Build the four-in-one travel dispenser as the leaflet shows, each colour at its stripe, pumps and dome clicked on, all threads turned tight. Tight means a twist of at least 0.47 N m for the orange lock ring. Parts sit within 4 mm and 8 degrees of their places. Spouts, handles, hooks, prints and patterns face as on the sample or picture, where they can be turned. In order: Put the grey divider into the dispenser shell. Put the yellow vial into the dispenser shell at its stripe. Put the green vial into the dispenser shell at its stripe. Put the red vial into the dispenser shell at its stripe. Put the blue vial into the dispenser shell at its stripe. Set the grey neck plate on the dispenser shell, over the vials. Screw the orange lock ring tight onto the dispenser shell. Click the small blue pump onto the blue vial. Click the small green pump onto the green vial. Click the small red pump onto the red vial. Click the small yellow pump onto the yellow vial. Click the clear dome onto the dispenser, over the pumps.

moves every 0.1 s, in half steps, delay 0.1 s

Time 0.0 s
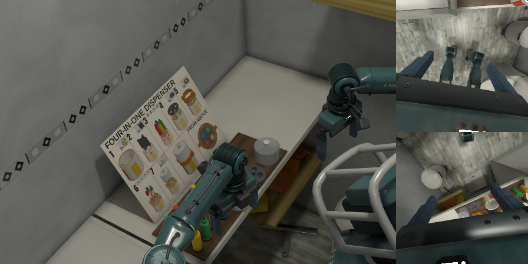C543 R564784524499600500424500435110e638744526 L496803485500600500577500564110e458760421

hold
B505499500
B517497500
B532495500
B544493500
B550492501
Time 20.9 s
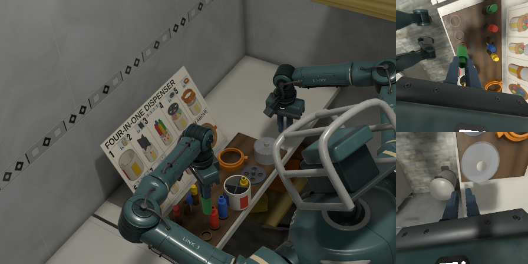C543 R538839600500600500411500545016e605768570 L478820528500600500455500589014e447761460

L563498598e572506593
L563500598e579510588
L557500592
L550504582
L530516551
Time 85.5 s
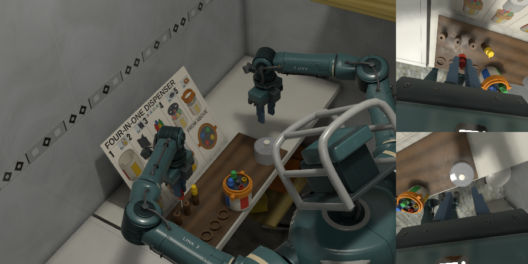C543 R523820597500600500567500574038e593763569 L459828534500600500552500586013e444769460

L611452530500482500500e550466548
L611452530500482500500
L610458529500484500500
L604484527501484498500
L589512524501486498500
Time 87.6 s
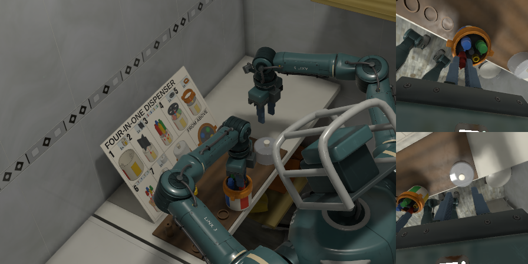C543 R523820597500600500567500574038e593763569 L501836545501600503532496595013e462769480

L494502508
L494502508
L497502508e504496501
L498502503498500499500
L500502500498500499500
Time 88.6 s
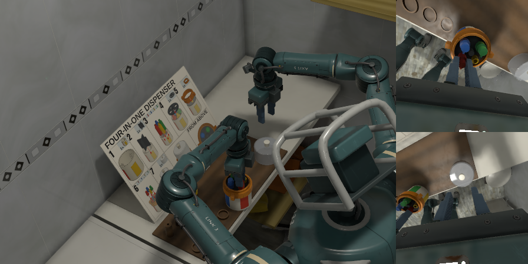C543 R523821597500600500567500574038e593764569 L500837546503600501532498595013e462770481

hold
L500510500
L500520500
L500524500
L500532500
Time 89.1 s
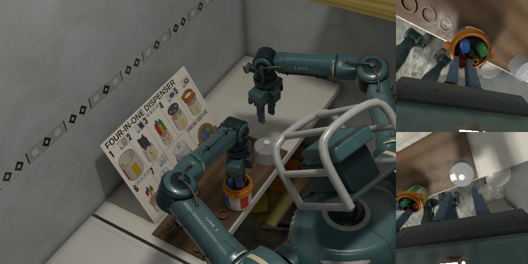C543 R523820597500600500567500574038e593763569 L500837546503600502532498595013e462771481

L498540499
L500542497497500500504
L500540497
L500538497
L500528497
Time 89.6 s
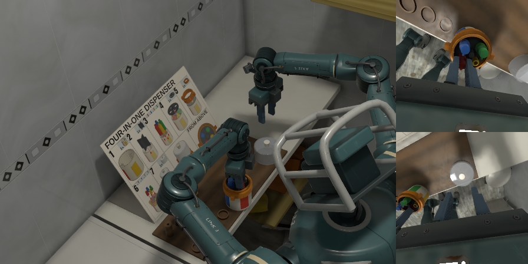C543 R524820597500600500567500574038e593764569 L500839546503600502532498595013e462771482

L500516497
L501508498
L500500500
L500498500498500499500
hold
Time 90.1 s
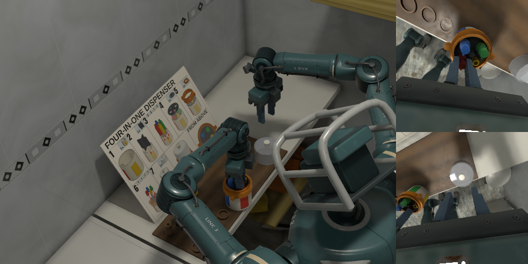C543 R523821597500600500567500574038e593764569 L500838546503600500532499595013e462772482

hold
hold
L500500500500500500510
L500500500500500500506
hold
hold
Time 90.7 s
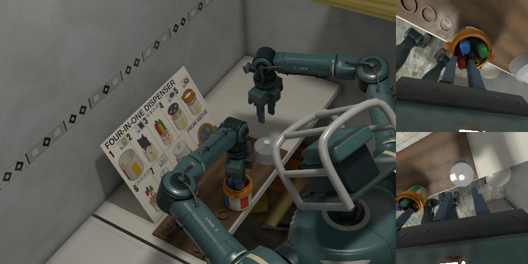C543 R523820597500600500567500574038e593764569 L500838546503600500532499595019e462771482

R500506500 L500492500
R500516500 L498476499
R500536500e500506503 L482462502500504500500e499478492
R500560500 L455458508500510503500
R498572499502498501500 L424472514500518503500
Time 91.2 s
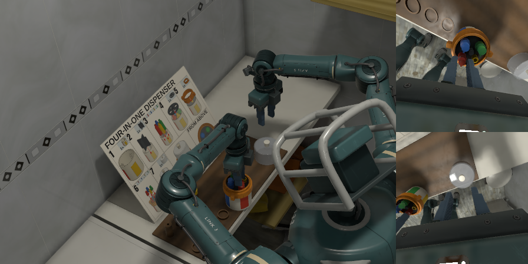C543 R523826597500600500567500574038e592766569 L497832546503600500534499594019e461768480

R500578500 L396498519500524503500
R500564500500500503500 L387524518500526503500
R498544499 L391540518500526503500
R500522500 L416540514500520503500e492528501
R500508500 L445534508500512503500e496518499
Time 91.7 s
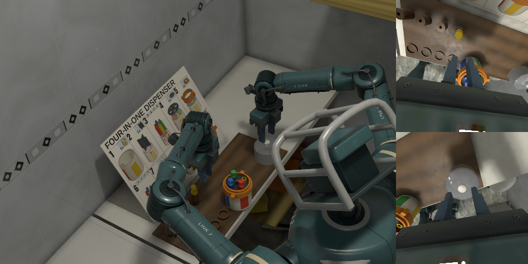C543 R523843597499600500566501575038e592772571 L470835551501600500554499584019e456775477

L472522505500506503500
hold
hold
hold
hold
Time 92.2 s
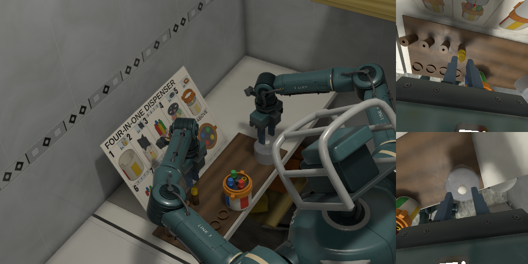C543 R523843597499600500566501575038e592772571 L464839552500600500557500582019e456777478

R500514500 L500514500500500500506
R502528501 L500528500500498500500
R502534501 L500532500500496500500
R500530500 L502528501501496498500
R500518500 L503518500
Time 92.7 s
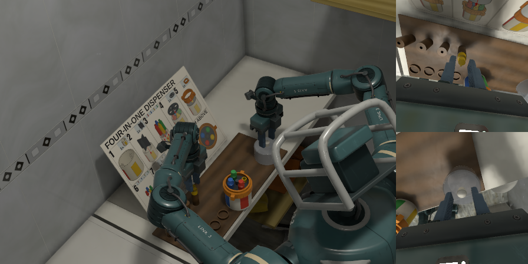C543 R523849597499600500567501575038e592775572 L464845552500600500556500583025e456780478

hold
hold
hold
R500500500500500500475 L500500500500500500484
hold
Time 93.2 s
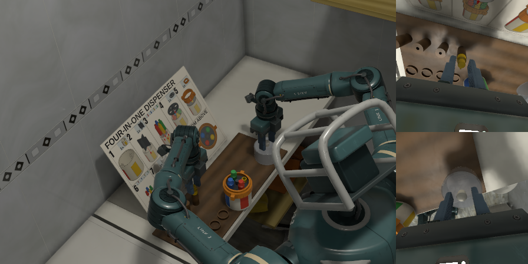C543 R523850597499600500567501575037e592775572 L465846552500600501555499583022e456780478

hold
hold
hold
hold
R500494500 L500492500500500500495
R500482500500500500494 L498478499
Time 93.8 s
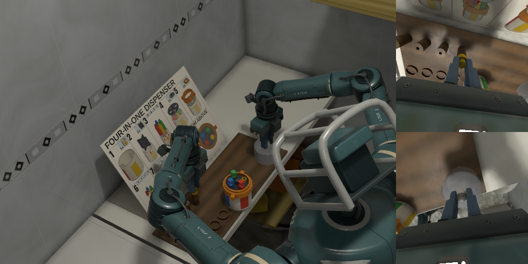C543 R523850597499600500567501575018e592775572 L465846552500600501555499583013e456780478

R500462500 L498458499
R500444500 L500440500e505462496
R499430502 L518428503500496500500e512456501
R500426500 L548426502499490502500
R500428500 L572432502500486500500
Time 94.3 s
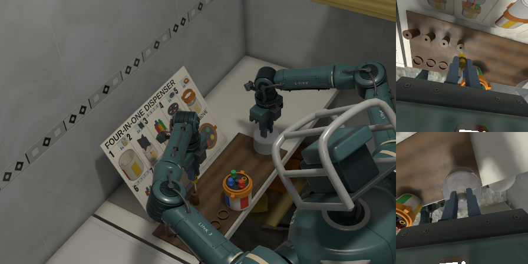C543 R523834597498600501566501575018e593769570 L469829552500600501552499585013e458771478

R500428500e500466490 L585434504500484500500
R500438500 L593444504500482500500
R500456500 L600458505500480500500
R499476502 L595482504500480500500
L582512502501482498500e535492520
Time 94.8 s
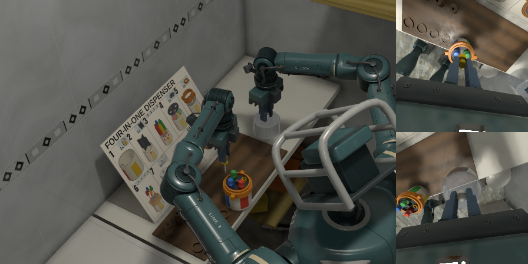C543 R523820597498600500566501575018e593763568 L495816553499600501536500593013e468763483

L557528503501488498500
L526532501
L507526500
L498512499
hold
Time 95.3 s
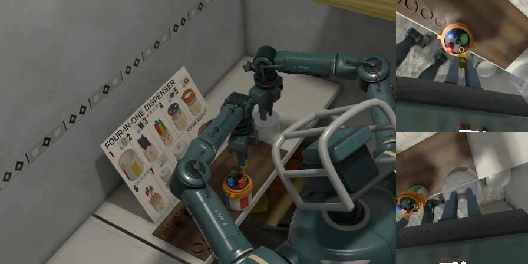C543 R523820597499600500566501575018e593763568 L503823553500600501531499595013e471765485

hold
hold
L502512501
L503526500
L503542500499500502500
L503550500498500503500
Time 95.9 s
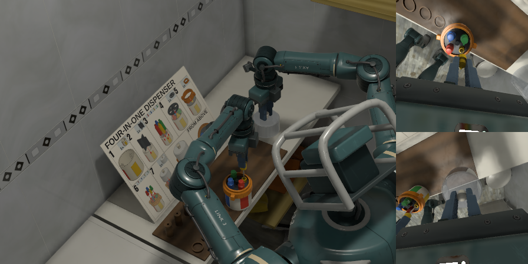C543 R523820597499600500566501575018e593763568 L503827553500600501531499595013e471767486

L503544500498500503500
L500532500498500503500
L500518500
L500508500
L496502499
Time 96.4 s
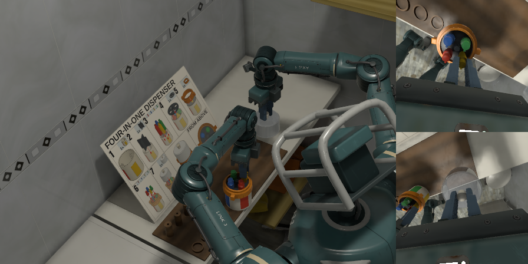C543 R523820598499600500566501575018e593763568 L503836554497600499531502595013e472771488

L492500497
L491500496e495492497
L492500497
L498502499501500498500
L502504501
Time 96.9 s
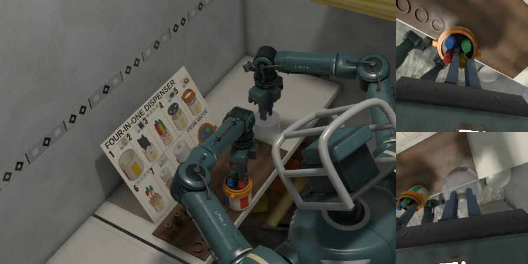C543 R523820597499600500566501575018e593763568 L502836553498600499531501595013e470770487

L502504501501500498500
L504504501502500497500
hold
hold
hold
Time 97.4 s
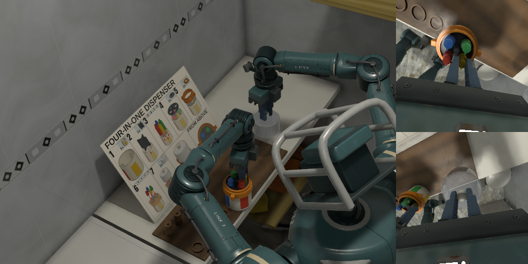C543 R523820597499600500566501575018e593763568 L502837553500600501531499595013e470771487

L500510500
L500520500498502499500
L500524500
L500534500
R499502502 L500542500
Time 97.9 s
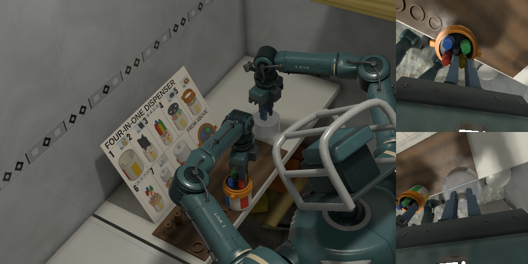C543 R523819597498600501566501575018e593762569 L502838554500600501532499595014e470772487

L500546497498500499504
L500544497
L500542497
L500532497
L500520497
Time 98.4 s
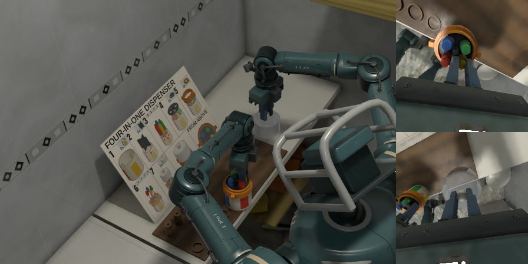C543 R523819597498600501566501575018e593763569 L502839554500600502532498595013e469773487

L498510499497500500500
L500502500
L501500498
hold
hold
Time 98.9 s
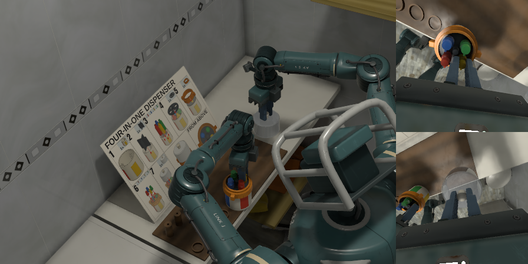C543 R523820597499600500566501575018e593763568 L502838553500600501532499595013e469773487

hold
L500502500500500500510
L500502500500500500506
hold
hold
L500498500
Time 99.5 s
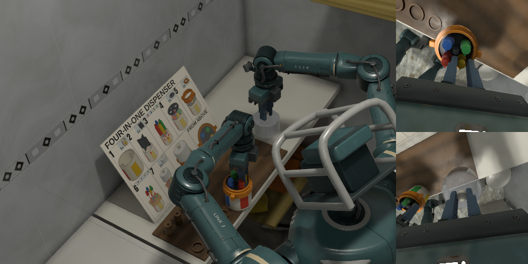C543 R523820597499600500566501575018e593762568 L502838553500600501532499595019e469773487

L500486500
L497468498e501478496
L477452484e482466480
R500500497 L456444466e461464465
R492500487 L432462444e436472445
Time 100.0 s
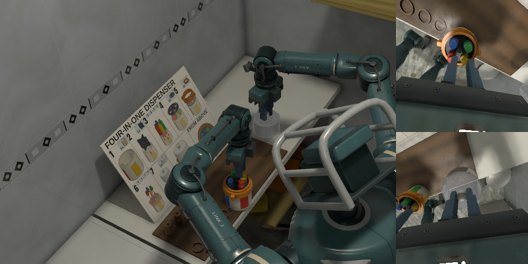C543 R523820597499600500566501575018e593763568 L498829550500600501532499595019e465766482

R484498474 L415486430e423482428
R471498448 L406496426e424490421
R458498424 L404498424497500500500e430494416
R451496411 L412498427e442498419
R447496406 L420498433e453500425
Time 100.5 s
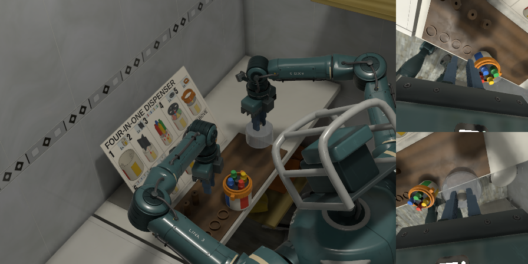C543 R514819581499600501566500575018e589760567 L473826529500600501532499595019e446763460

R445498402 L438498449
R445498402499502502500 L463498469
R451500411 L484500488
R455500419
R467502442
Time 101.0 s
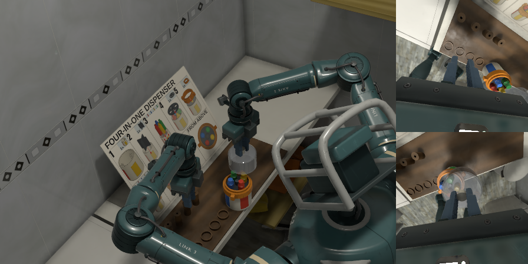C543 R500819555498600501567501574018e575756563 L464826521500600500532500595019e441764451

R482506467e480492491 L500500500
R493504485
hold
hold
hold
R502516504499500502500
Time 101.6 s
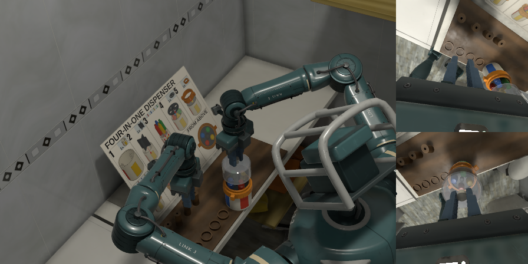C543 R498819551498600500567501574018e573755561 L464826521500600500532500595019e441764451

R503530507495500504500
R505536506493500507500
R505532506491500509500
R505520503494500505500
R500510500
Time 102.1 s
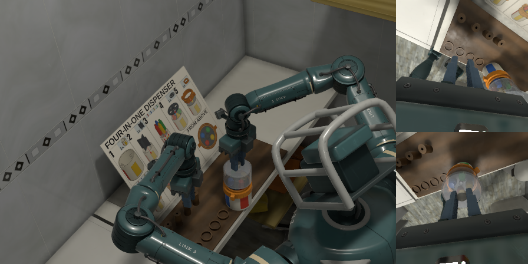C543 R499827552493600495567509574018e576760565 L464826521500600500532500595019e441764451

R495504497
R495502494
R495502494505500496500
R495504494509500491500
R495506497507500493500
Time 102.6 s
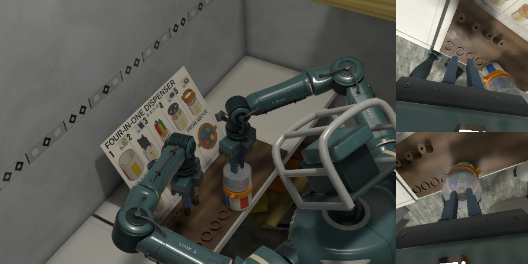C543 R498828551495600497567505574018e573759563 L464826521500600500532500595019e441764451

R498506499505500496500
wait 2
R500500500
hold
R500502500
R500510500
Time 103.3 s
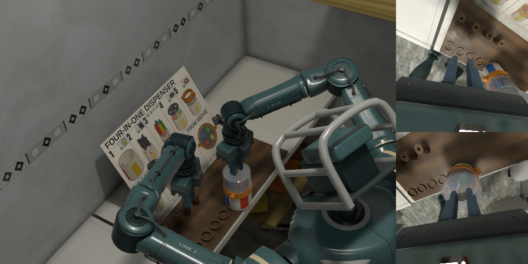C543 R498829551498600500567501574018e571759563 L464826521500600500532500595019e441764451

R502518501
R502528501
R502538501500500500500
R502544501
R502550501
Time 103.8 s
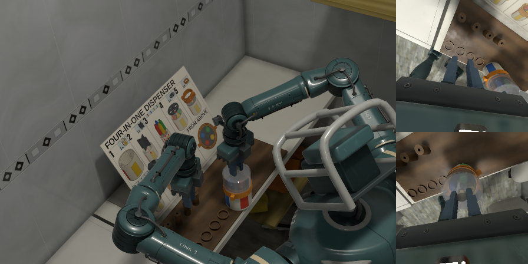C543 R497830551496600501567501574018e571759563 L464826521500600500532500595019e441763451

hold
hold
R502536501
R502524501
R502512501
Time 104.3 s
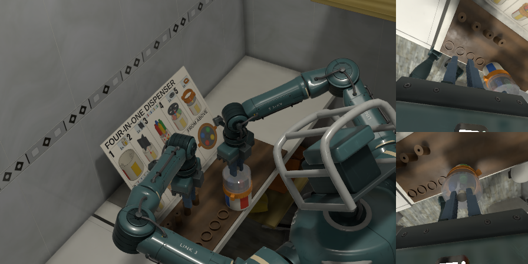C543 R498830551496600501567501574018e571760563 L464826521500600500532500595019e441764451

R500504500
R500502500
hold
hold
R500502500500500500522
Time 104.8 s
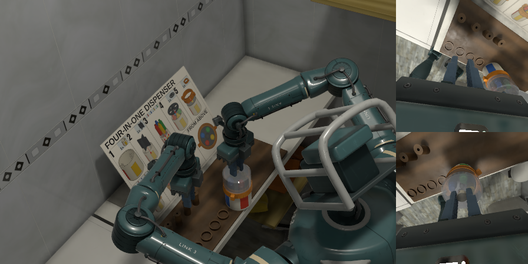C543 R498830551497600501567501574018e571760563 L464826521500600500532500595019e441764451

hold
hold
hold
hold
hold
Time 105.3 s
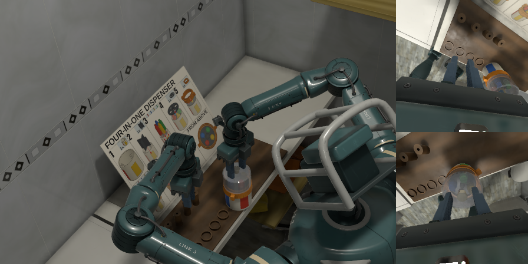C543 R498830551497600501567501574040e571760563 L464826521500600500532500595019e441763451

R502496501
R502482501
R505462503
R516444509
R540450519e548476502
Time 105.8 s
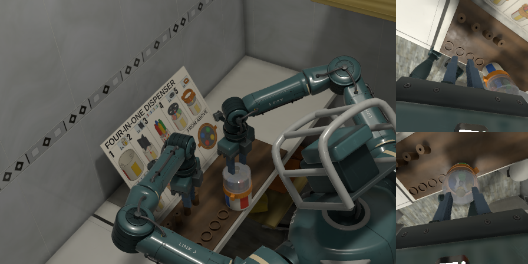C543 R499822552497600501567501574040e574757563 L464826521500600500532500595019e441764451

R573476532e576486510
R590498539e590502515
R588504538e588510514
R570506530e570512508
R547504521e547508504
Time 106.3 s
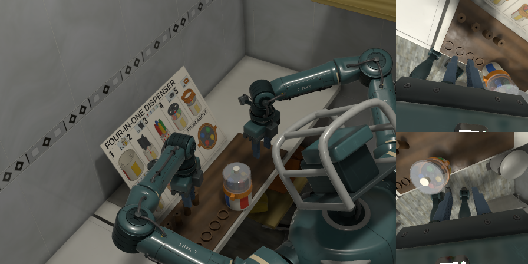C543 R520820561497600501567502574040e597757566 L464826521500600500532500595019e441764451

R524502512
R509502504
R502502501498500499500
hold
hold
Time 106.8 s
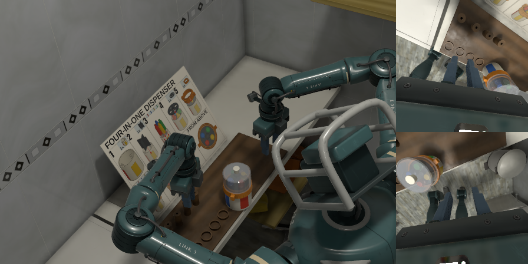C543 R524820563497600500567502574040e600757566 L464826521500600500532500595019e441764451

hold
hold
hold
hold
hold
